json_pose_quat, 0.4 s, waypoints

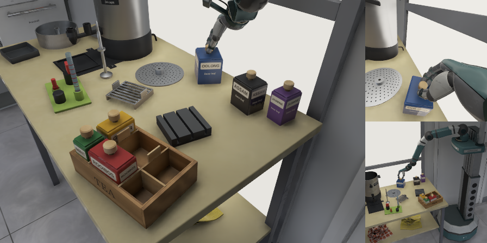R 712 -112 105, 27 31 -91, 75 -66 0, 18, tips 16 31 124, 24 64 126, 6 63 125. Camera 37 368 473, 68 -39 -62, -50 -87 -1
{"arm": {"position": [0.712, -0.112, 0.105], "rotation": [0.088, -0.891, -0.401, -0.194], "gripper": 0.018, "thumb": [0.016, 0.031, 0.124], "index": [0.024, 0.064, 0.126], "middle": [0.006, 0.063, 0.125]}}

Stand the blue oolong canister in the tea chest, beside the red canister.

{"arm": {"position": [0.712, -0.112, 0.125], "rotation": [0.075, -0.878, -0.450, -0.147], "gripper": 0.003, "thumb": [0.017, 0.037, 0.122], "index": [0.023, 0.059, 0.124], "middle": [0.006, 0.061, 0.124]}}
